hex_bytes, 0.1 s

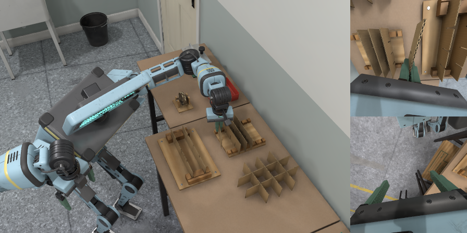R -359 991 573, 0 100 0, 51 0 86, 110. L 144 1189 997, 1 100 0, -100 1 -6, 2. Base. Camera 1323, -3 74 67, 100 4 0

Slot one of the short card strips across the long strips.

80080080080080080000084388F7F77ED7F7943FFF800800800
